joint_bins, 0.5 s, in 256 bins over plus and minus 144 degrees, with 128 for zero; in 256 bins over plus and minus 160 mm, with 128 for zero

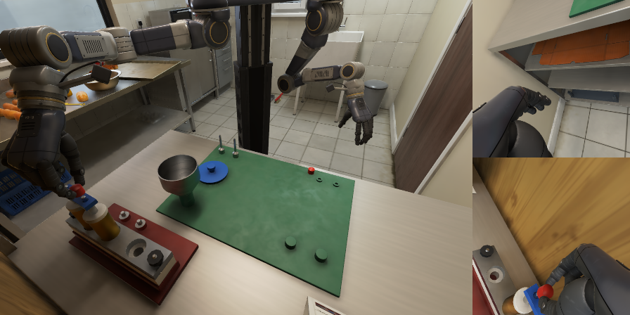R joints 73 90 -79 60 85 -61 -3, 558 -570 1054, 2 -1 -100, 98 -21 2, 7, tips 15 31 124, 15 61 125, 7 46 62, -10 43 56, -22 41 51. L joints 18 -23 10 130 18 -78 -25, 302 269 833, -9 0 -100, -100 0 9, 96, tips 15 12 123, 21 -106 124, 4 -106 125, -13 -107 122, -28 -104 102. Torso joints 591. Base. Camera 898 -341 1321, -76 17 -63, 26 96 -6

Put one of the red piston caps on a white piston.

128 127 127 128 127 129 128 0 128 128 128 128 128 128 128 128 128 128 128 128 128 128 128 128 128 128 128 128 128 128 255 128 128 128 128 128 128 128 128 128 128 128 128 128 128 128 128 128 128 128
